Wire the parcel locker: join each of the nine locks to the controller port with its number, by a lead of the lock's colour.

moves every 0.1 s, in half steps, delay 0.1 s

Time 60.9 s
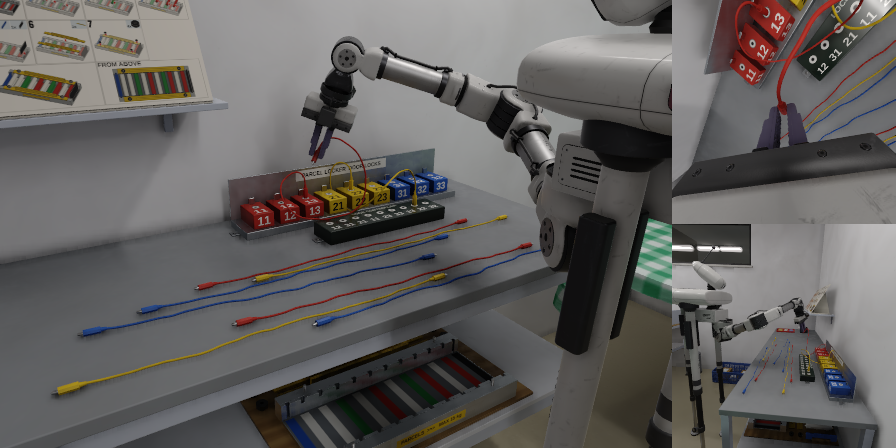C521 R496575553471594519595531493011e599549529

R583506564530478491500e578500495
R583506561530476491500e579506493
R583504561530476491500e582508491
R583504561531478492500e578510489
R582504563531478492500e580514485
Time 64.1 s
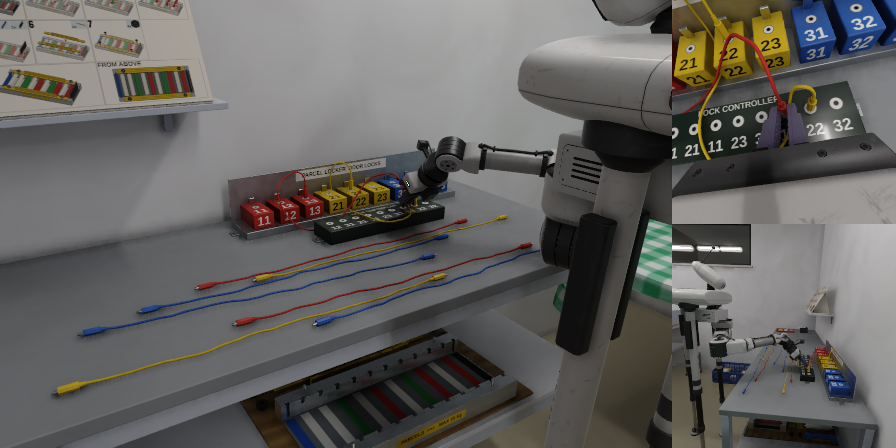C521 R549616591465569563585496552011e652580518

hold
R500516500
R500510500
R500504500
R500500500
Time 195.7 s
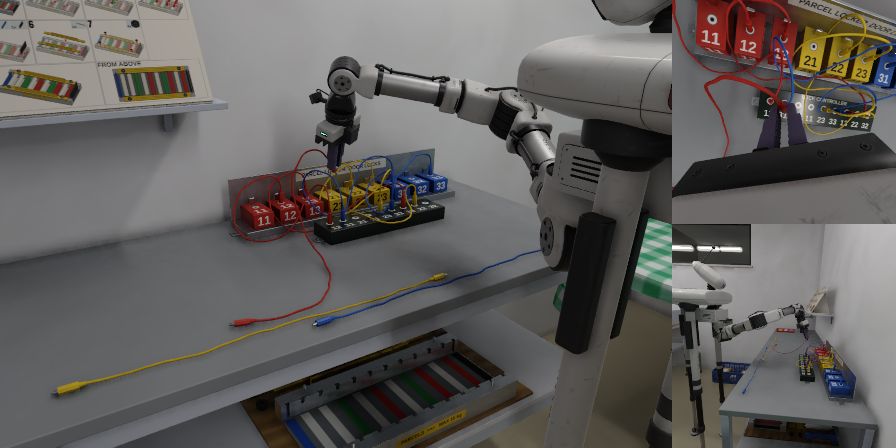C521 R496584564487591538562478575011e590550529

R382494521512524533500
R382494521511524531500
R382498521511522531500
R389508523511520531500e423522483
R400526523509518527500e430524481
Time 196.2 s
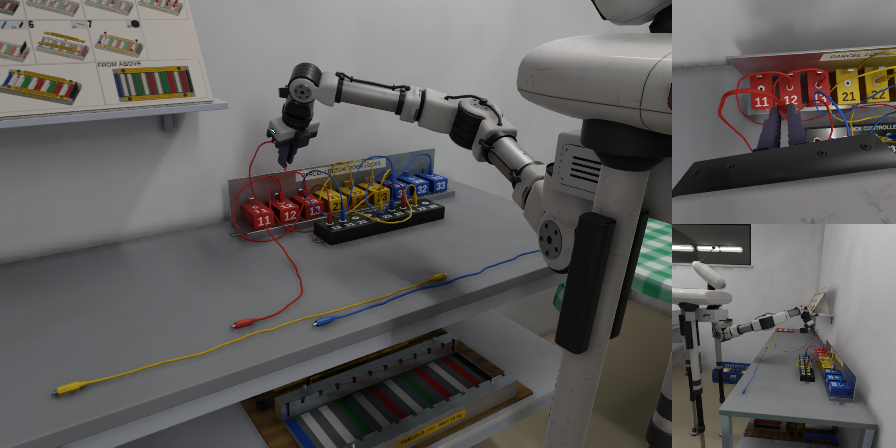C521 R467583568471582549580493559011e569555526

R427552522508514520500e451532489
R457574519505508511500e473544501
R481582515e493544507
R493576510e497538508
R497558506e503526506
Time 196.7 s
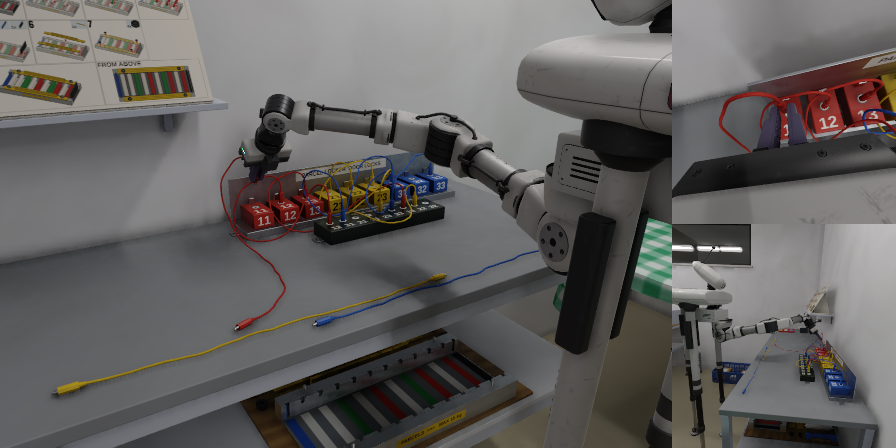C521 R453598573466576555585501552011e561564525

R500542503
R501522501
hold
hold
hold
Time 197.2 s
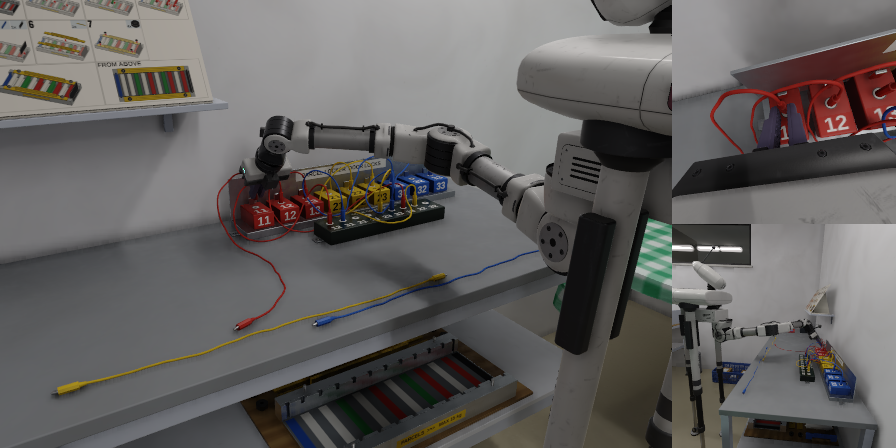C521 R453605573466576555585501552011e562566526

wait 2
R500508500499500501500
R499518501
R499522501
R499520501
R500520500
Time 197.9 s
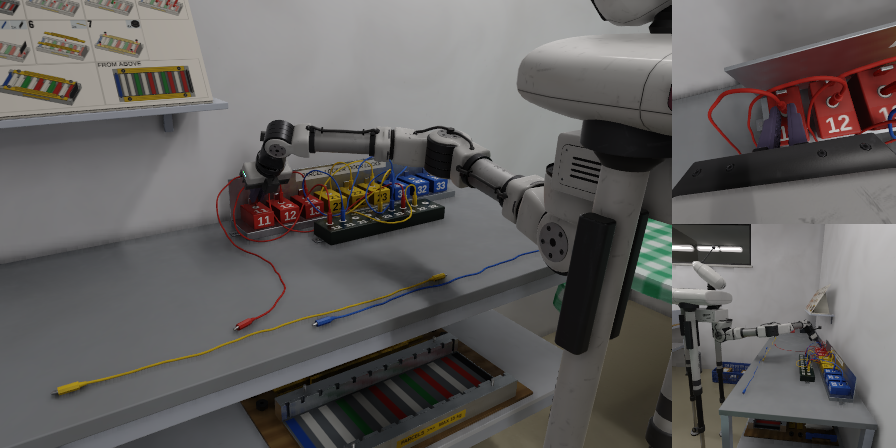C521 R452609574466576555585501552011e562569526

R500522500
R500526500
R500530500
hold
hold
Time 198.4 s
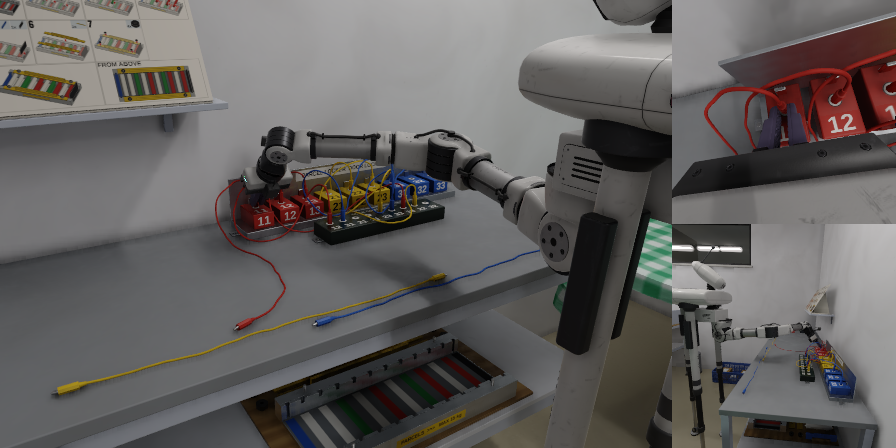C521 R452611574465575556585502552011e562570527

R500514500496500498500
R500508500
R500502500
R500498500
R500496500
hold
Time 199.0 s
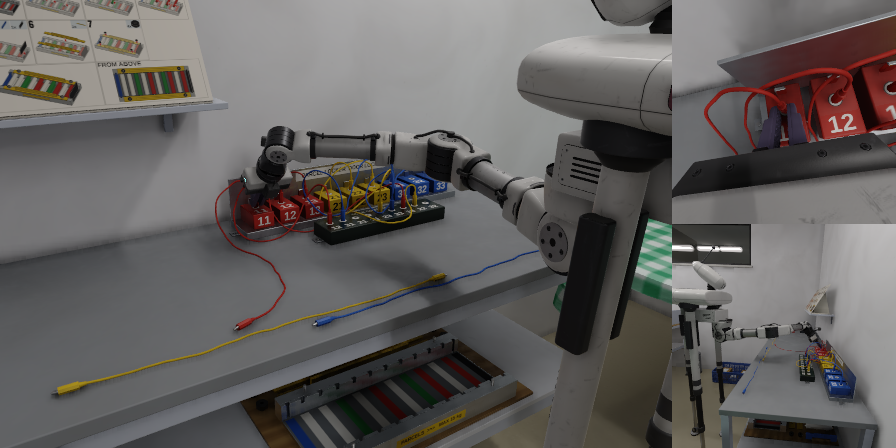C521 R452611574465576554585502552011e562570527

hold
hold
hold
R500496500500500500513
hold
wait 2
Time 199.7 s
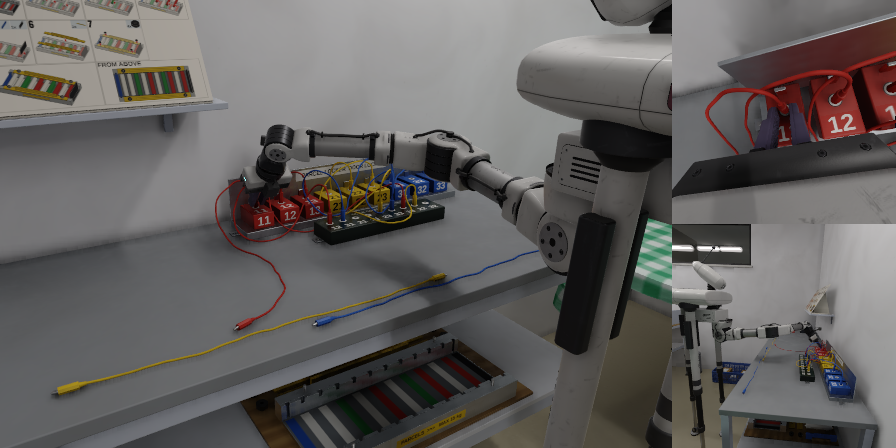C521 R452610574465577554585502552024e562570527

hold
hold
R502496496e503492500
R507484487e510482502
R513466479497502500500e513474502
R518448475492506500500e510470499
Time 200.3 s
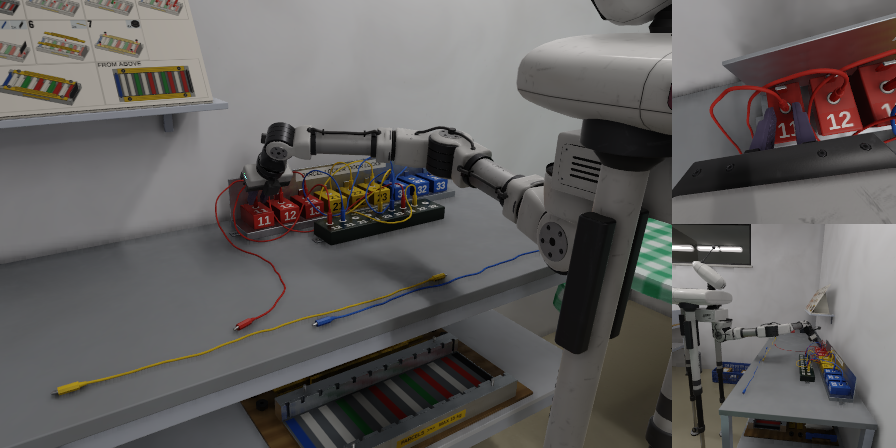C521 R454607571465577554586502552024e564567527

R519432471483512500500e502464493
R518420466475518499500e489458486
R518426455469520499500
R516442441466520499500
R514466428466520499500
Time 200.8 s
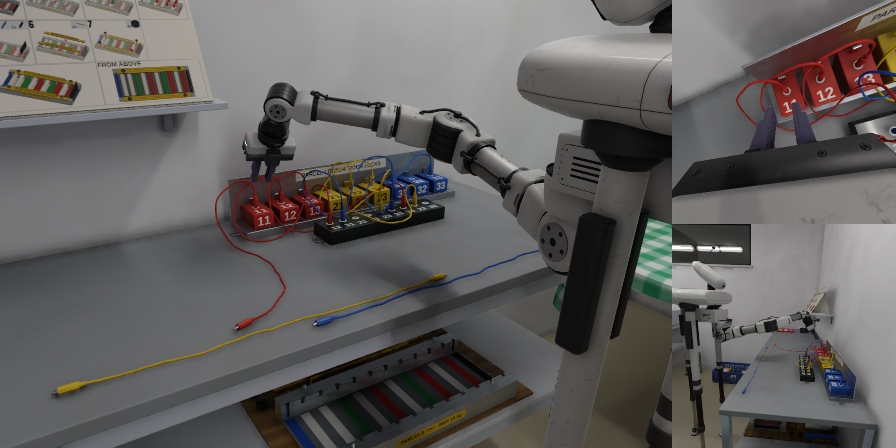C521 R458590561472587541592512538024e562558524

R512484414468522498500
R512498406468522498500e493494496
R509504400468520498500e497498497
R509506400468520498500e500506500
R510508397466520499500e497510503
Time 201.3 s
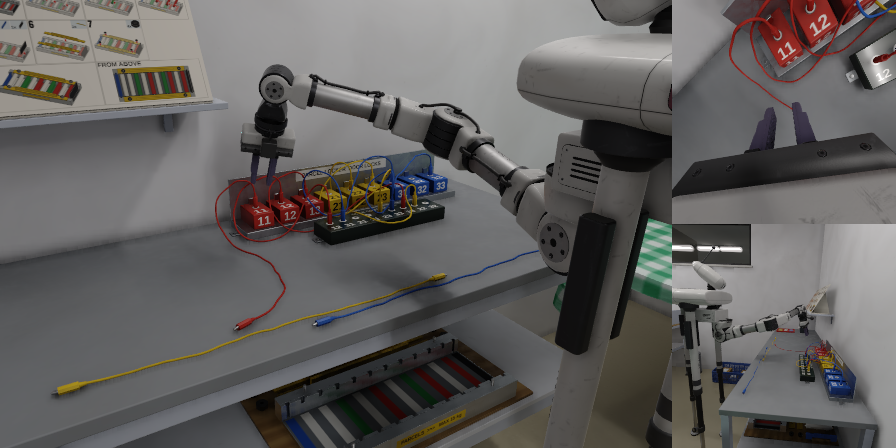C521 R461588538479596519597518516024e561557523

R510510397466522499500e498514504
R510510397466522499500e498516504
R511512398468520498500
R509516400468520498500
R509520403466520499500
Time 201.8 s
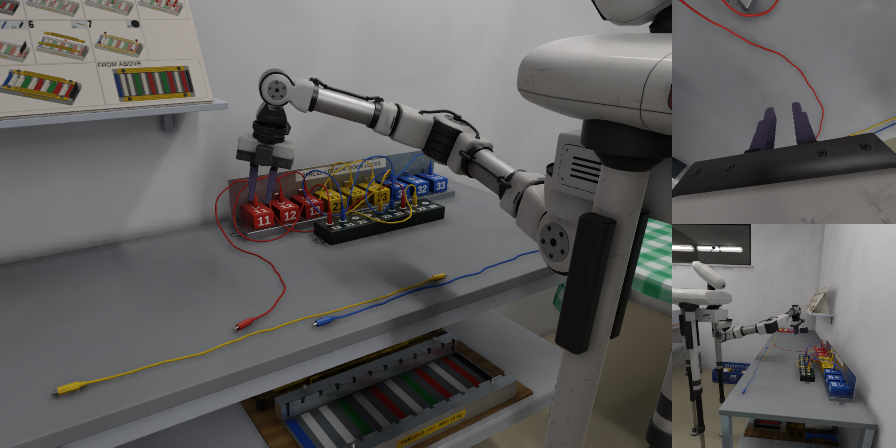C521 R464591512481598495598518493024e561562524

R509522403466520499500e507534510
R508526404466520499500e510534510
R509530405468522498500
R508538407468522498500
R509544408467520501500
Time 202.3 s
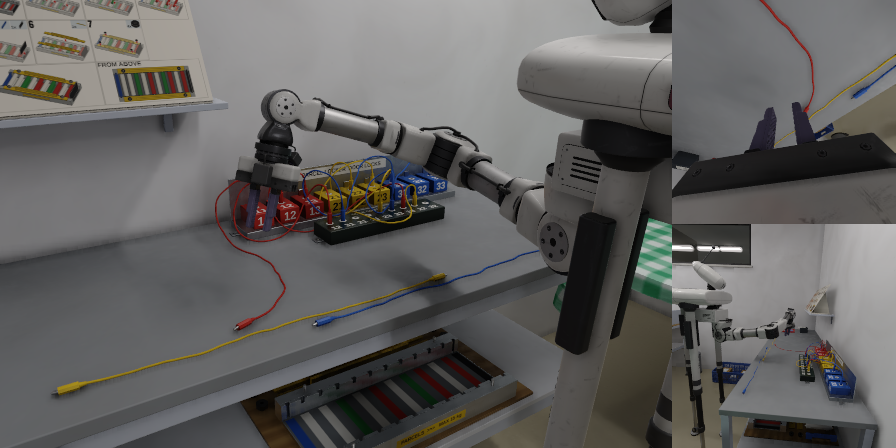C521 R467598488479594472595512470024e562572527

R509550411467520501500
R509552414466520499500
R508554421470518498500e513558505
R506556434476514498500
R505552456483510500500
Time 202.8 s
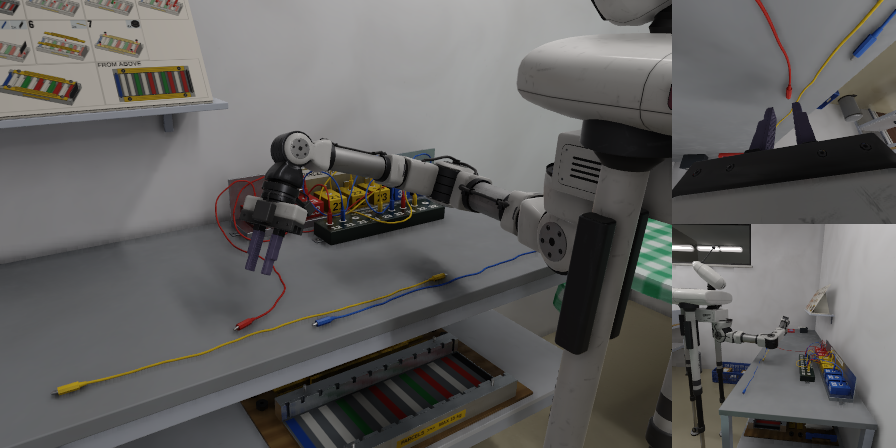C521 R469612468474584452589502454024e565587528

R502544482
R500528497
R500512500
hold
hold
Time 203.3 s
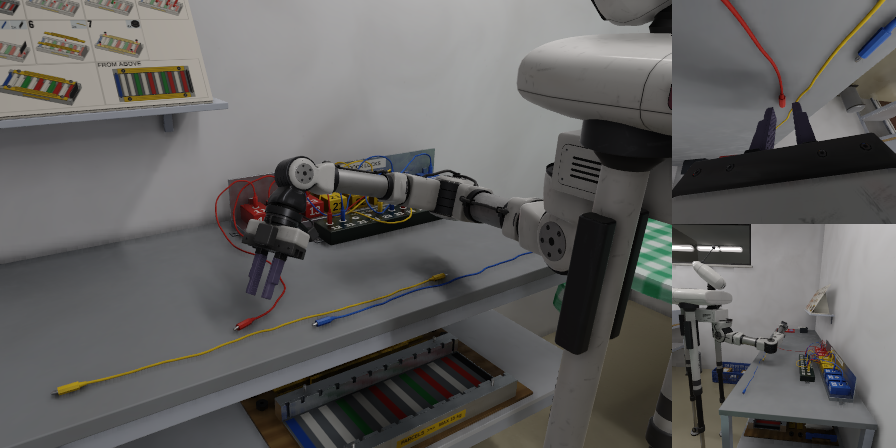C521 R469618465472582450588500452024e566593528

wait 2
R493506493
R486514483
R480524470
R478526466
R482528470
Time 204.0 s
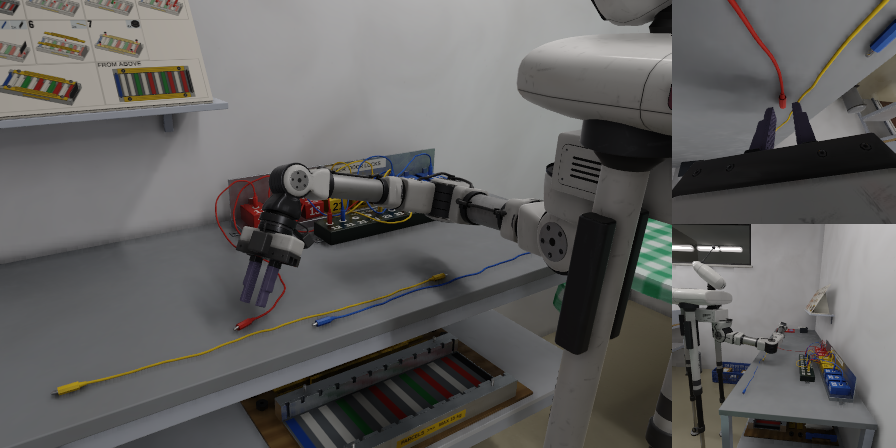C521 R466622460473582450588500452024e562594526

R486526480e489504494
R492524488
R495520491
R499514496
hold
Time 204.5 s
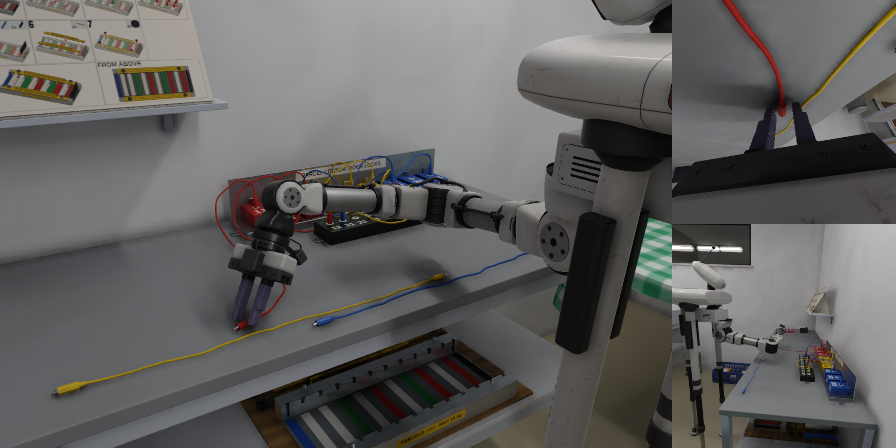C521 R464627457472582450588500452024e560596525

hold
R500500500500500500476
hold
hold
hold
hold
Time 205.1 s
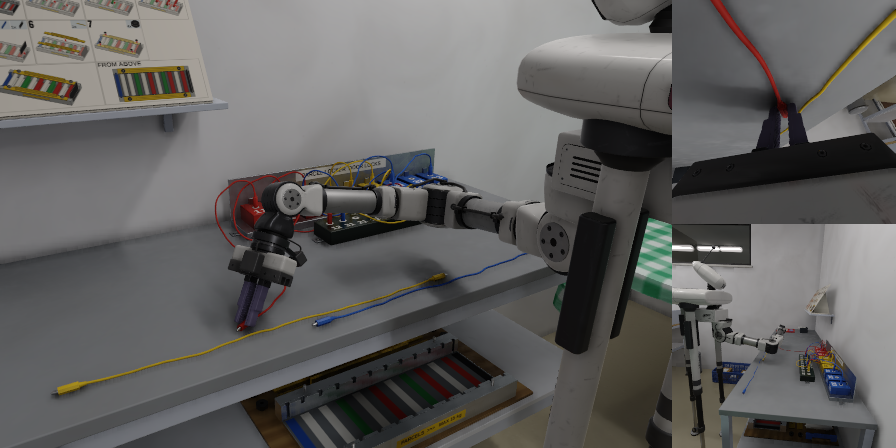C521 R464627457472582450588500452011e560596525

hold
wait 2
R500484500503500500500
R500466500504498502500
R499440501508494503500
R494426508514490503500
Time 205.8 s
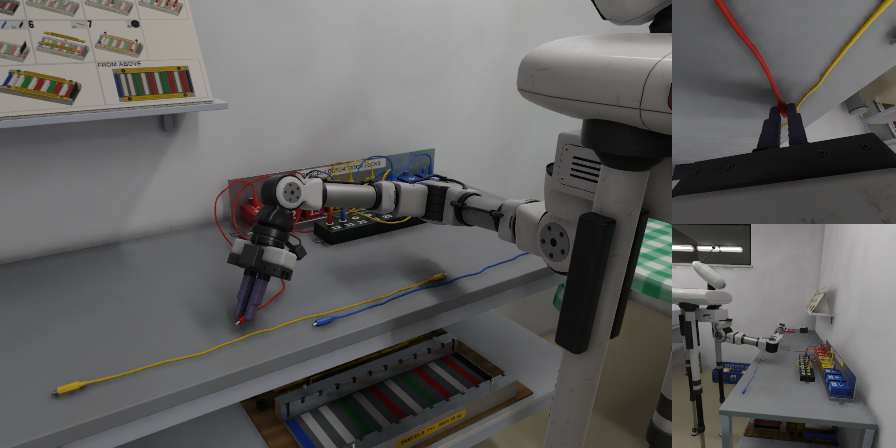C521 R464621457472583452588502453011e559592525

R482414528520488503500e473424492
R471414550524484505500
R462420570527482505500
R456428581528482506500
R451436585528482506500e471434475
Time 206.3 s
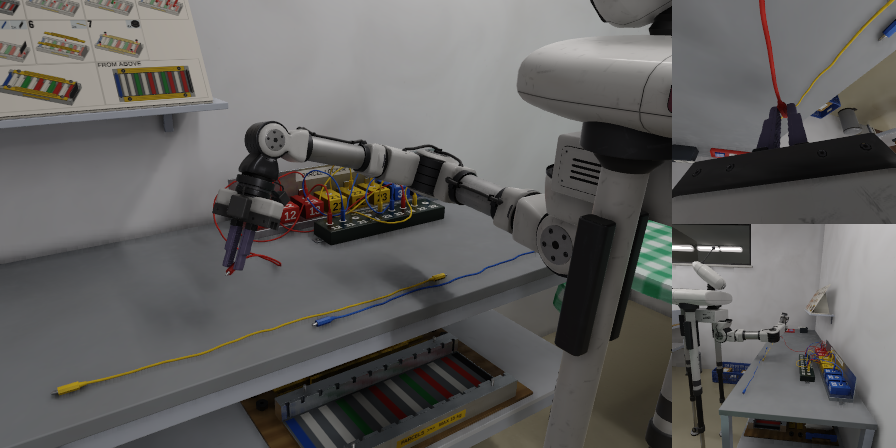C521 R456601470475591466594514467011e552575521

R448438588530482508500
R451440591531482506500
R454442591531482506500
R462444594531480506500
R472446596534480506500e485450473
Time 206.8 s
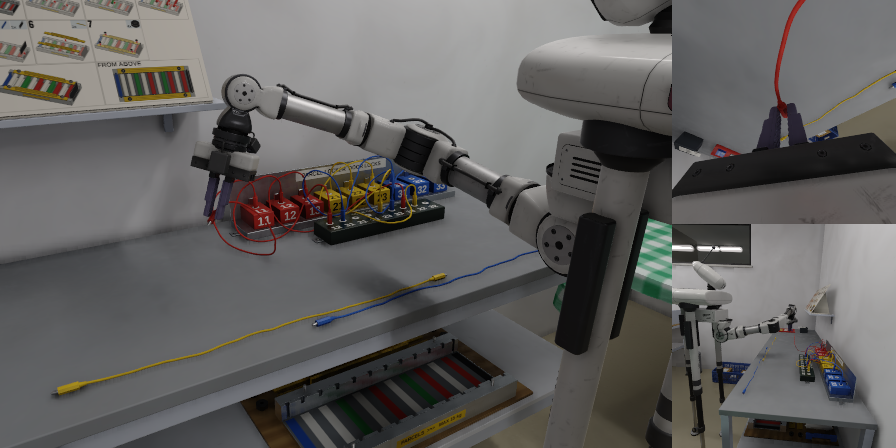C521 R444586492474595485596525488011e544561514

R488452597535480508500e505454487
R505458595535480508500
R525470595534478506500
R539476593534478506500
R557484589532480508500e578488547
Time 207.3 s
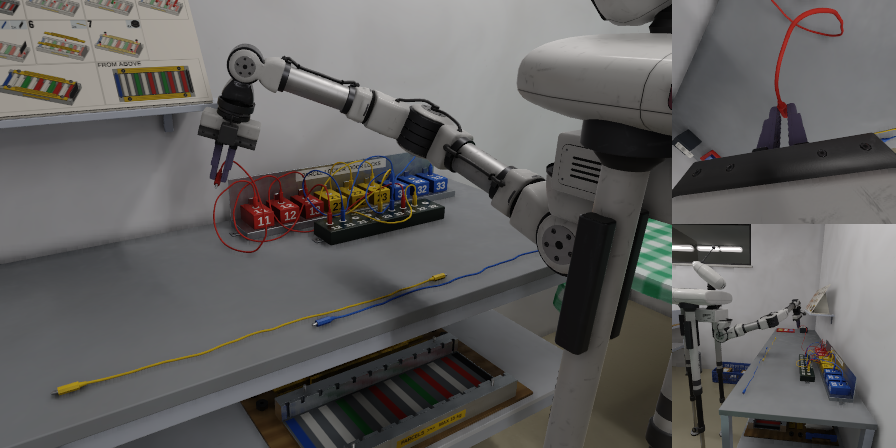C521 R447576516468595508594530515011e550553515

R572490584531480506500e594490552
R583498578530480505500e605498552
R587502574528480506500e609506548
R590506571528482506500e615510542
R593504569527482505500e615512534
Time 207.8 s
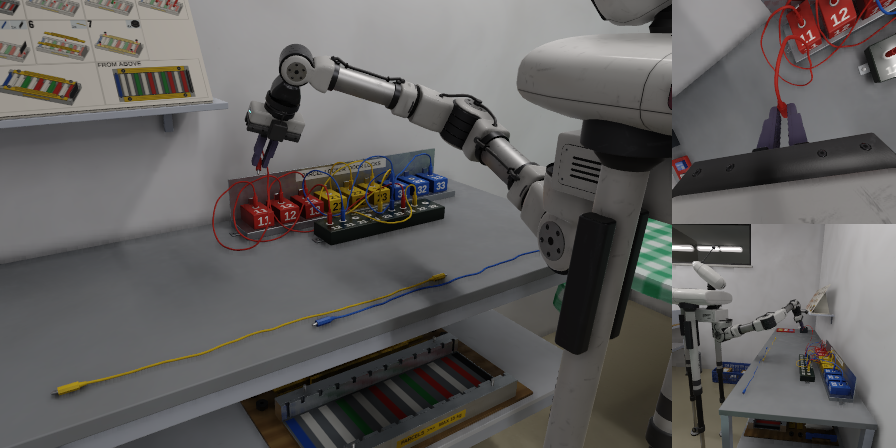C521 R467575536460588526588529538011e576553528

R592504567527482505500e614514527
R590506569527482505500e616522520
R590506569527484505500e614524513
R590506569527484505500e613530506
R592504567527482505500e615534499
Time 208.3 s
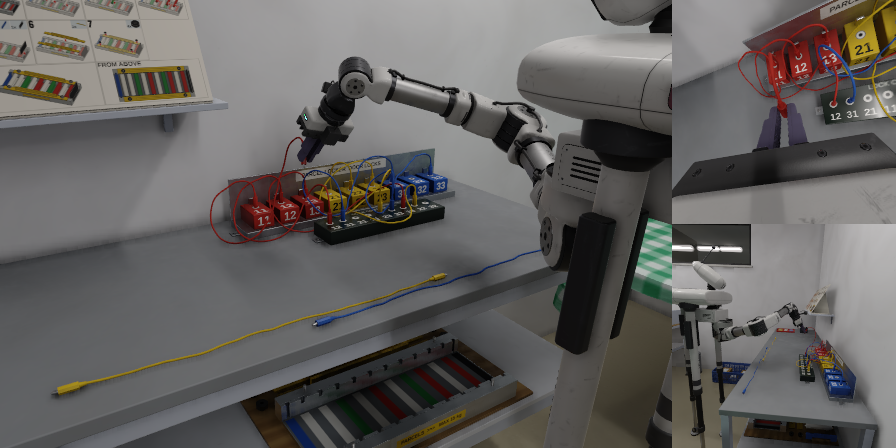C521 R490577553451578539579521557011e605559532

R593504569527482505500e613538491
R592504567528482506500e611546486
R589506567528482506500e605550480
R589516564527484505500e600556474
R585530560524484505500e593566470
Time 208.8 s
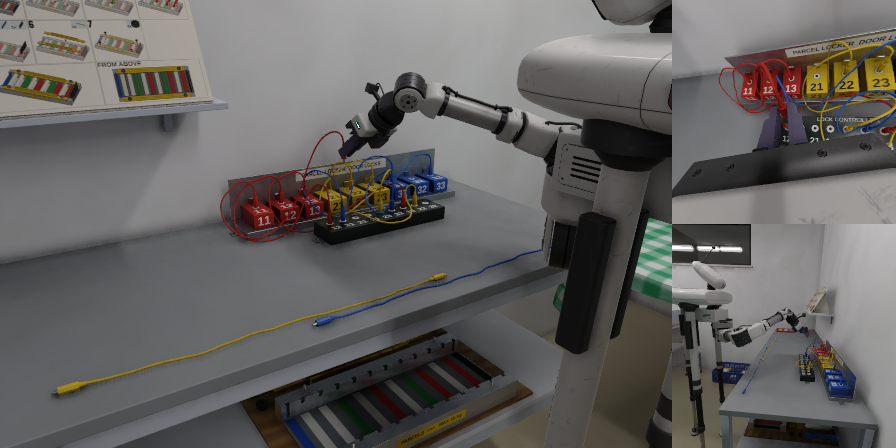C521 R513578570440564548568509573011e632570528

R568558545521488505500e579574469
R550584529514492503500
R527600511507496502500
R511600500503498500500e523564484
R503590494e513550488
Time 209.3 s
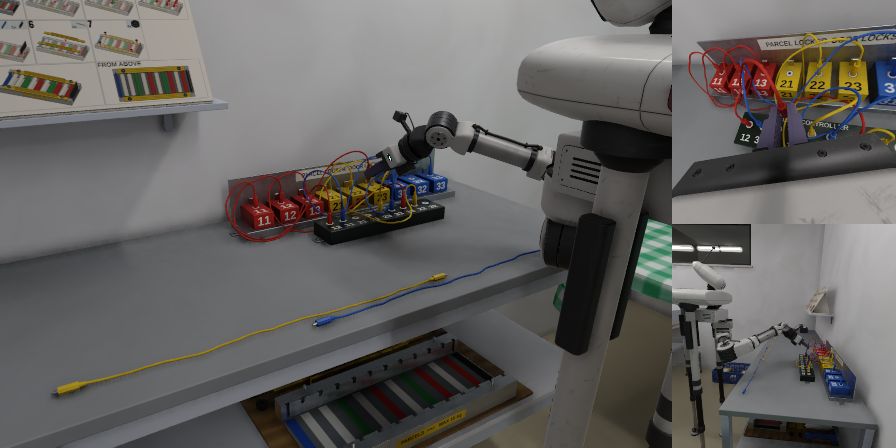C521 R524598577435557550563502578011e646589522

R502574496e507540490
R501554499
R500538500
R501520499
R501508499
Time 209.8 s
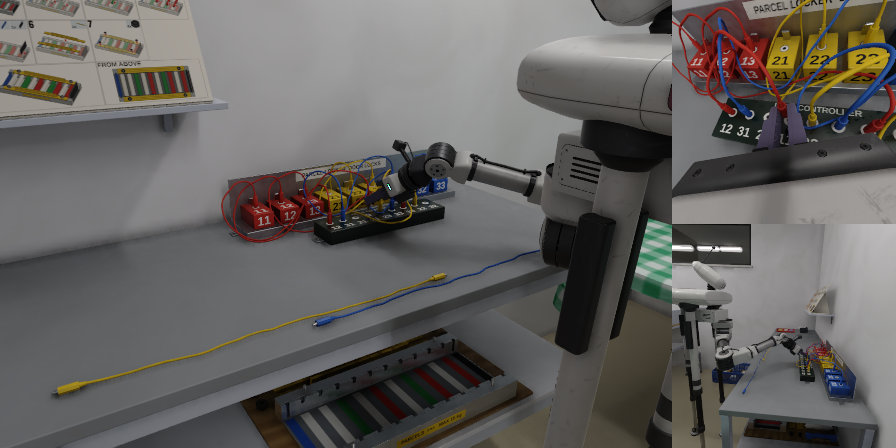C521 R524611576435557550563502578011e647597520

hold
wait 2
R499510501
R500520503501498499500
R500524503
R500520503
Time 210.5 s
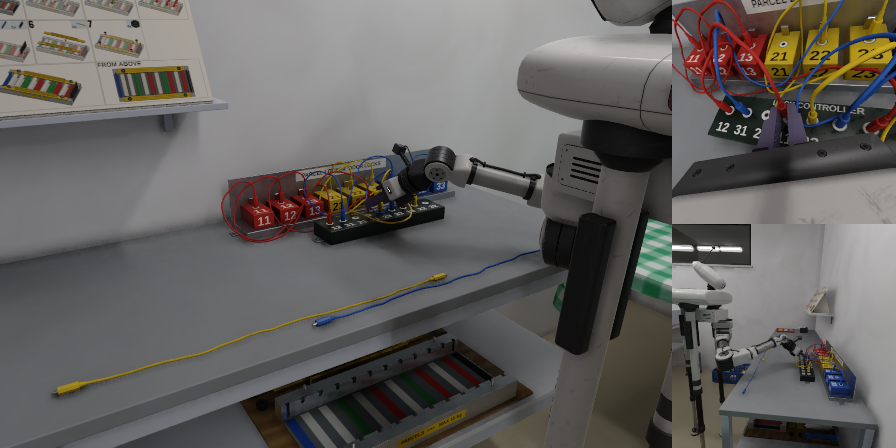C521 R524614576436558550562501578011e647598520

R500520500
R500524500
R499530501
R499534501e497506500
R499534501
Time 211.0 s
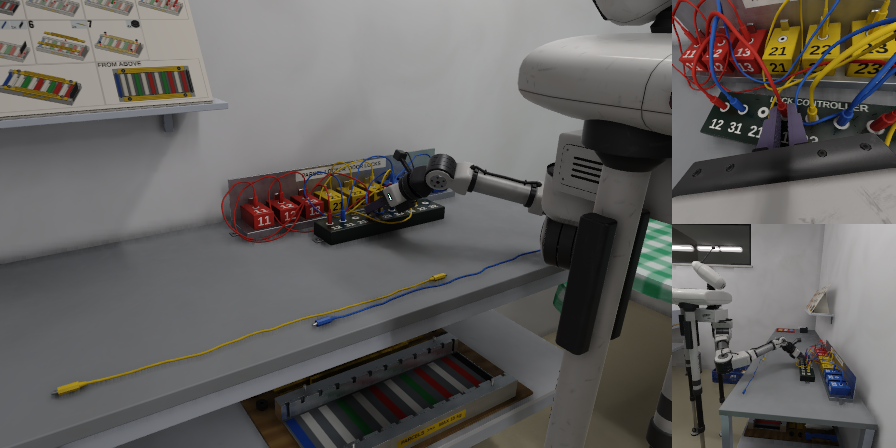C521 R524616576434555551562501578011e647602519

R499528501
R499518501
R499512501
R499506501
R500502500
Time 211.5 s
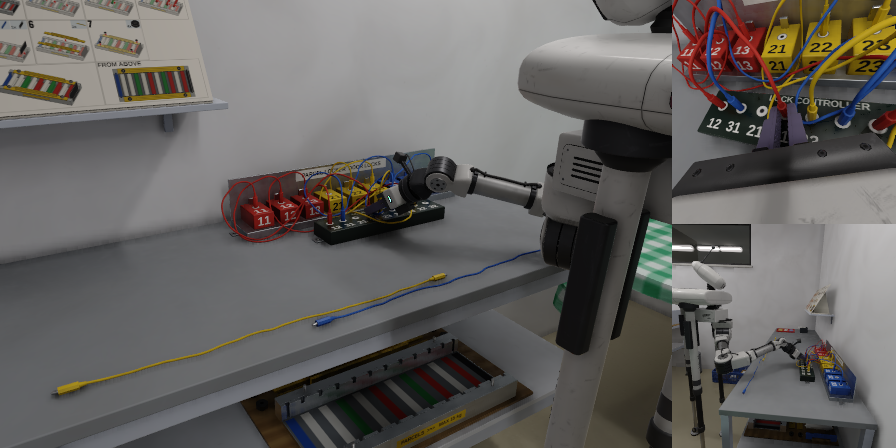C521 R524617577435556551562501578011e647601519

R500500500
hold
hold
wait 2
R500506500
R500514500
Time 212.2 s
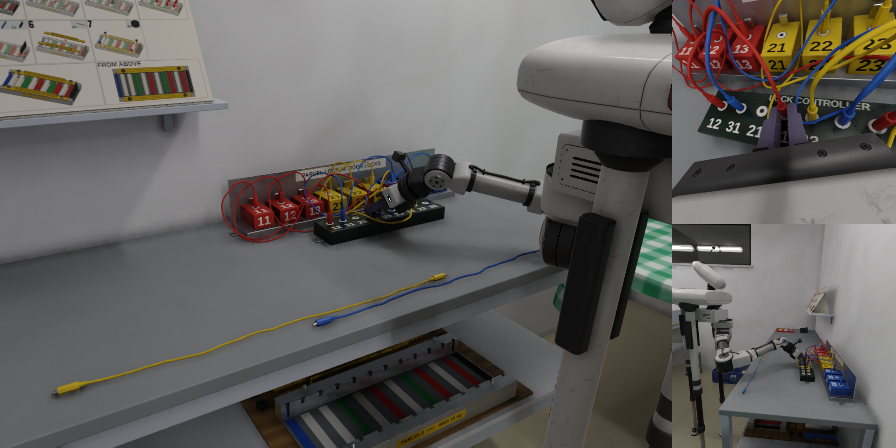C521 R524617577435557550562501578011e647600519

R499520501
R499526501
R499528501
R499526501
R499520501
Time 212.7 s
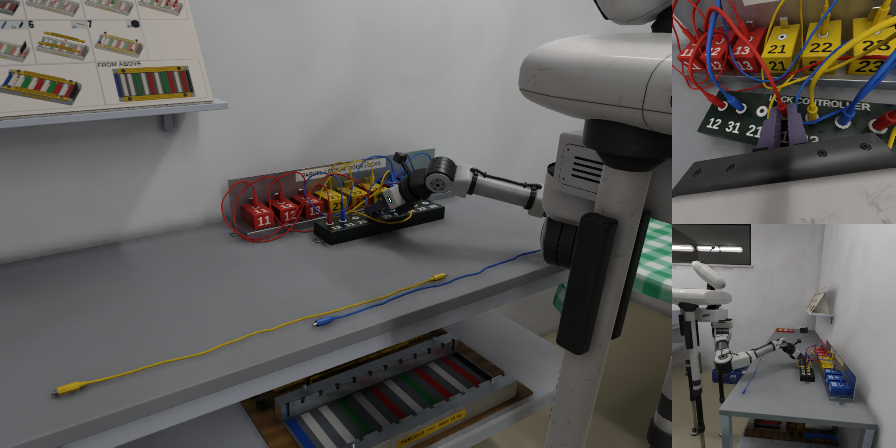C521 R524617577434555551562501578011e647602519

R499514501
R499506501
R499502501
R499500501
hold
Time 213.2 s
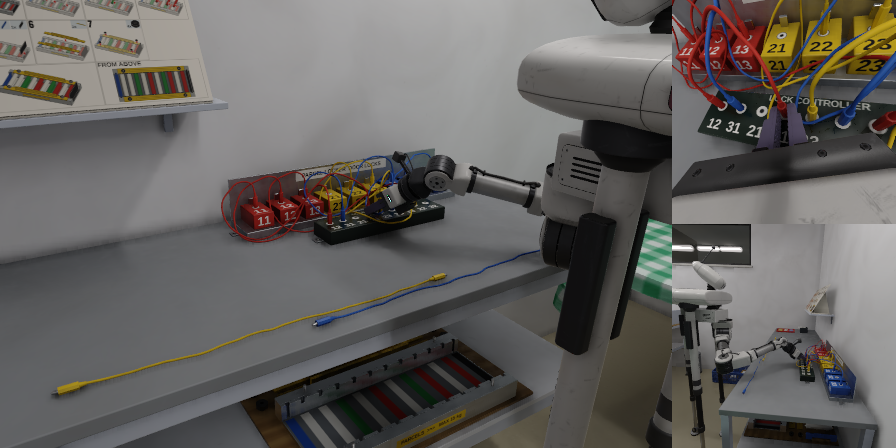C521 R524617577435557550562501578011e647601519

hold
hold
hold
R500500500500500500513
hold
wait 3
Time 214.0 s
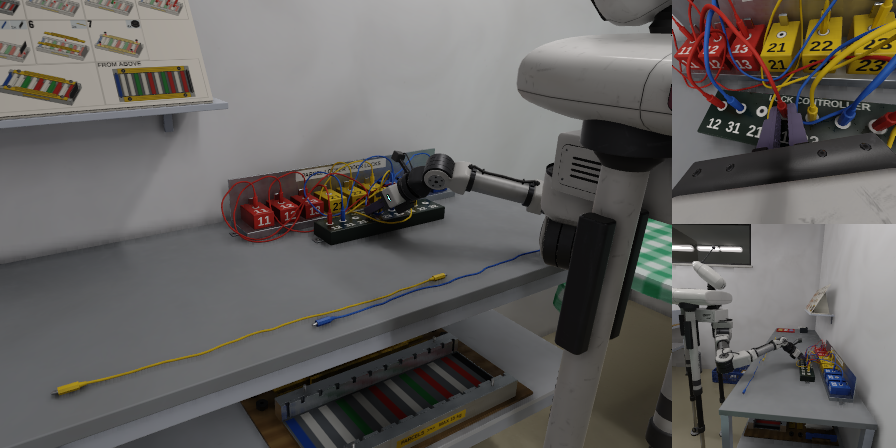C521 R524617577436558550562501578024e647600520

hold
R506496497
R514488489e513490493
R526476481500498497500e523476489
R535466473500496489500e527452491
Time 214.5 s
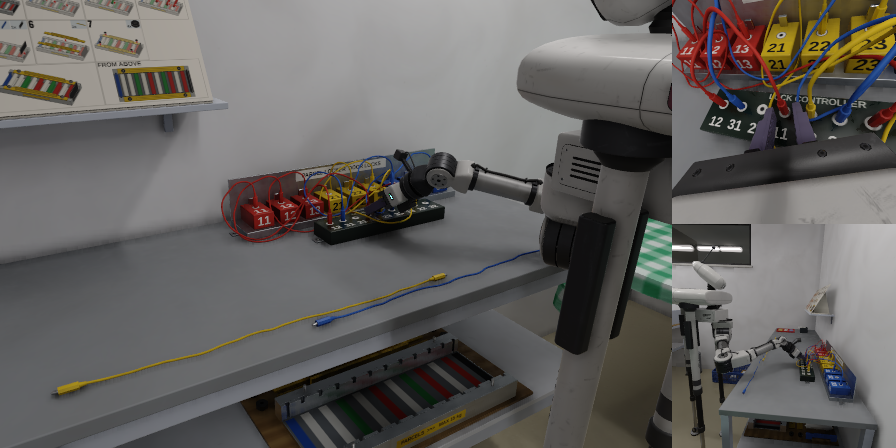C521 R527615575436558550562501579024e649598518

R540460470499492479500
R539460468498486469500
R536462471497484465500
R533466471497484465500
R530470468497484465500
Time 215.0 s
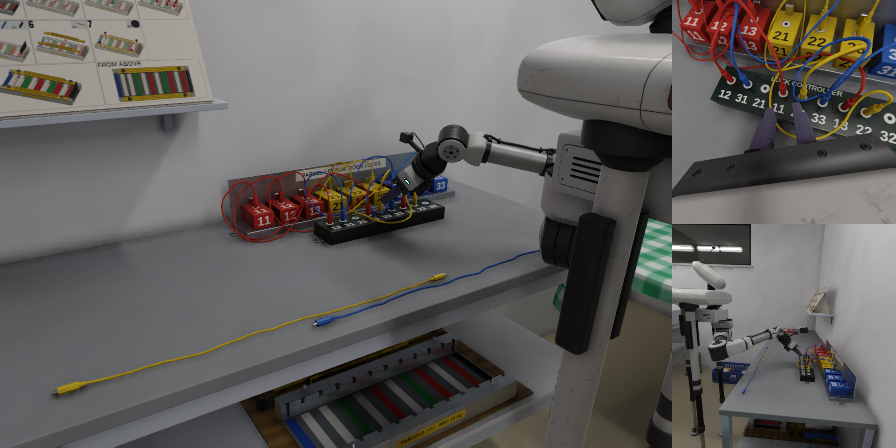C521 R536605567447573543552488585024e653579518

R528474465497484465500e492426500
R524482461497484465500e484428501
R519488457498484463500
R517494454498484463500
R512500452498484463500
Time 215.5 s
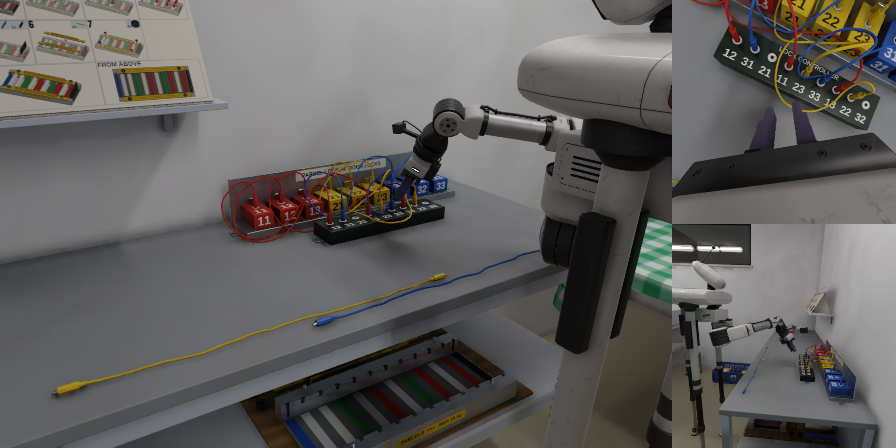C521 R542601557468588535533476591024e649563518

R510504449497484465500
R506508445497484465500e463450508
R504512444497484465500e457452507
R503514442497484465500e452466513
R504514441497484465500e449488521
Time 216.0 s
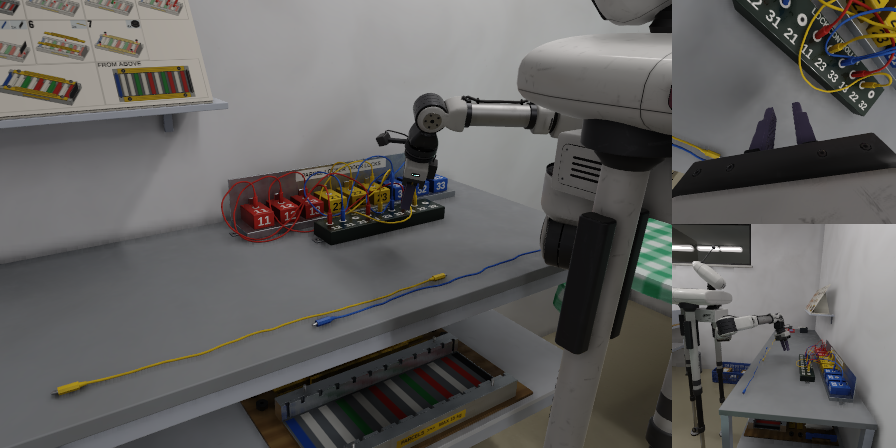C521 R544603543492595530512471595024e639552520

R503514442498484463500e444494526
R504514444498484463500
R504512444497484465500
R504510444497484465500
R503510442497484465500
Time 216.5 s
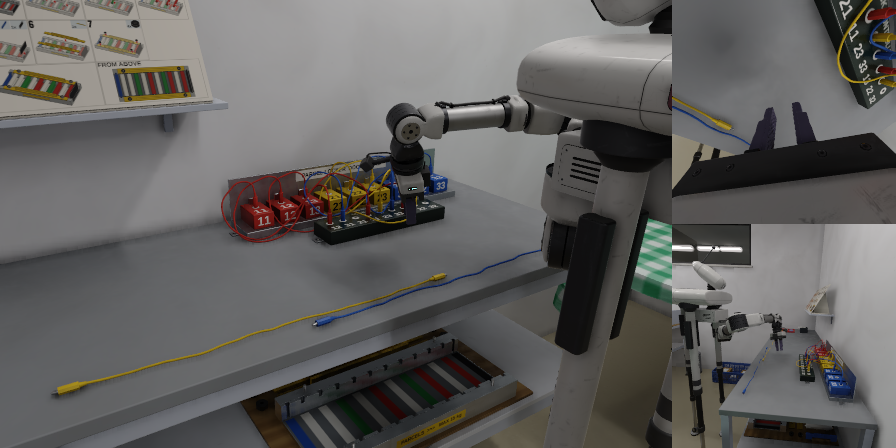C521 R545606529517594529489472595024e625548525

R503512442498484463500
R504510444498484463500e425474505
R504510444497484465500e422476502
R503510445497486465500
R503510445497486465500
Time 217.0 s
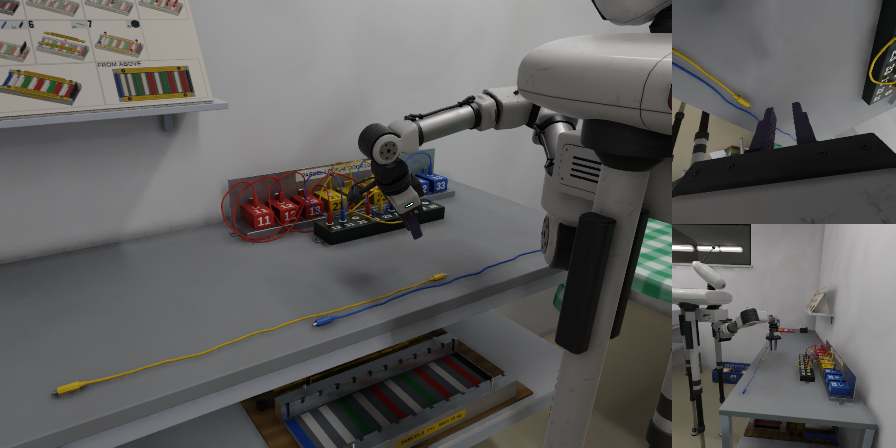C521 R546609515541585532468481593024e605542526

R503508445498484463500
R501508443497484465500
R501510443497484465500e411500491
R501516449498486466500e413494484
R502522456499488470500e418496481
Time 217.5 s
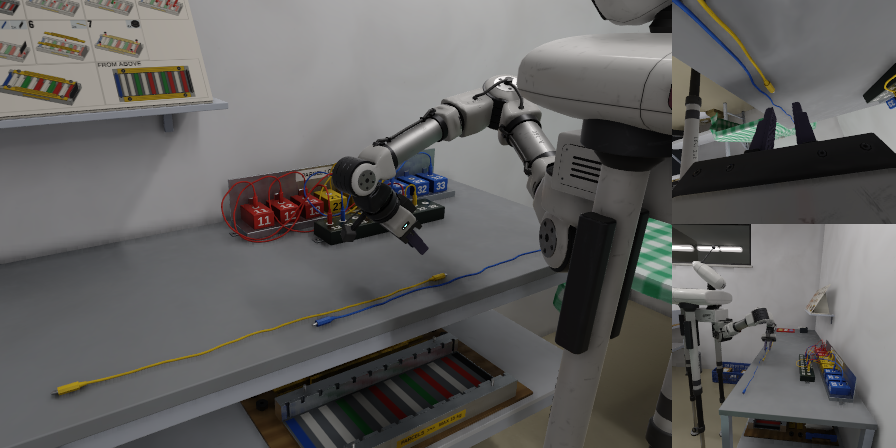C521 R547612501561570538452495588024e583541524

R502526468498492480500e439508489
R500530483499496490500
R499526496
R500516500
hold
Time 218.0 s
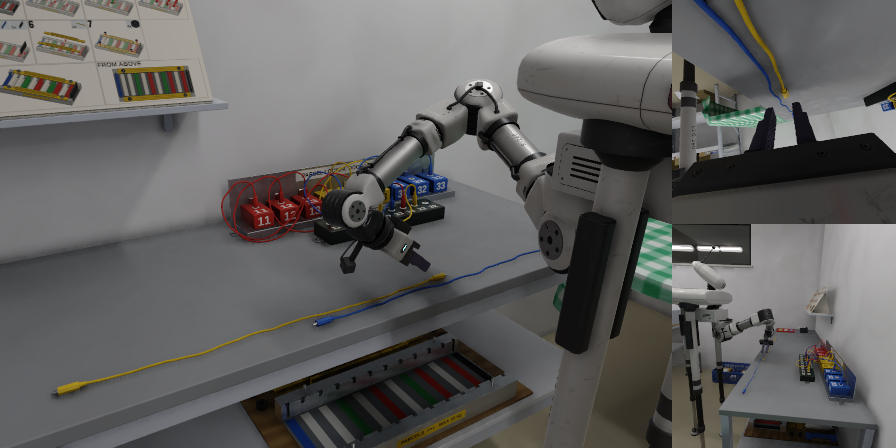C521 R547618497566564540449500586024e574544523

hold
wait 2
R510506507499500501496
R524512516
R538518525
R543522528500498500500
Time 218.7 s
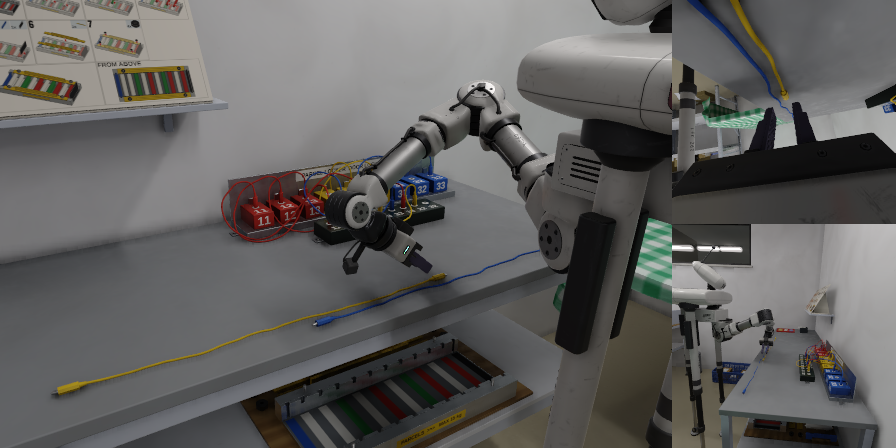C521 R550619499566564539449500586024e579545525

R538524525
R526524519
R517524512
R511524506e503506503
hold
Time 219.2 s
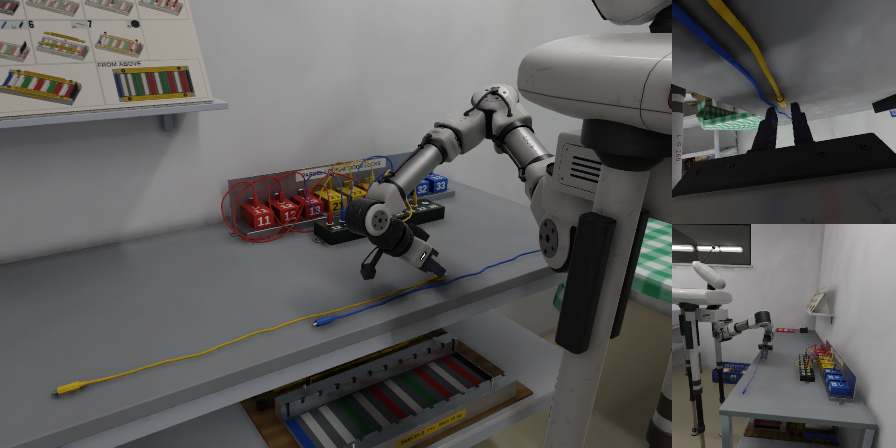C521 R557625504565564540448500585020e585547527

hold
hold
R500500500500500500480
hold
hold
hold
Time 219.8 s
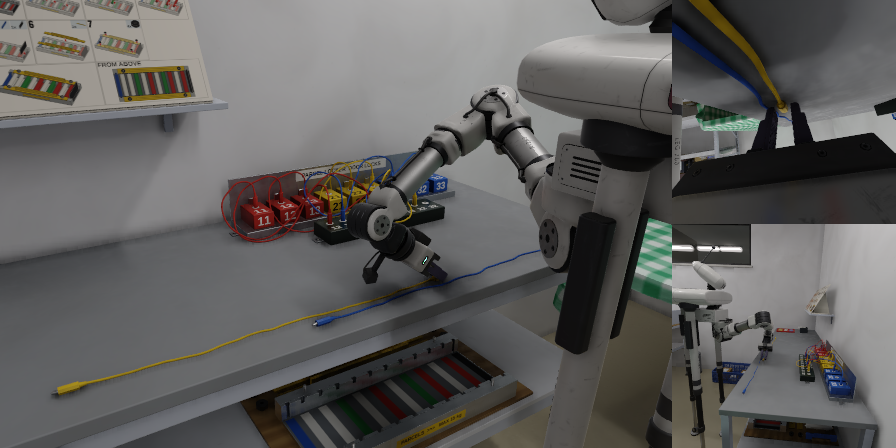C521 R558626504565564540448500585012e585547527

hold
hold
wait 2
R500486500501502504500
R499468501503506509500
R498446504502510514500
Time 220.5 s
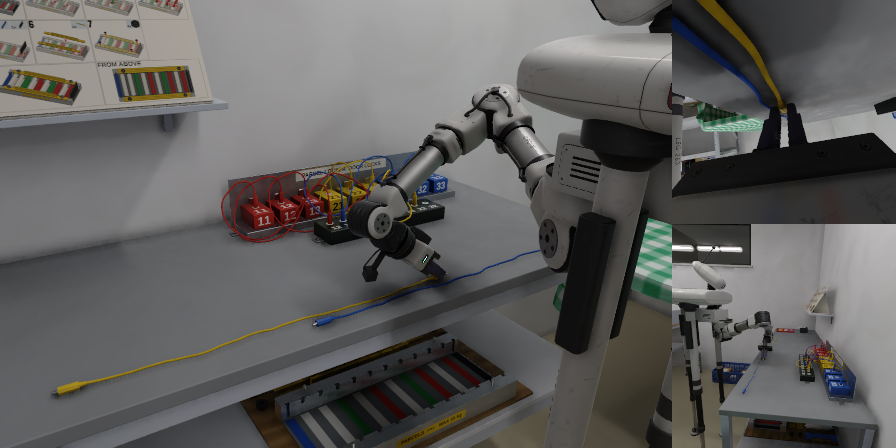C521 R557624504564566539449498586011e587545527

R494434511504514518500
R487432524506518524500
R476438539508522528500
R469446552508522531500
R467452559508522531500e555510503
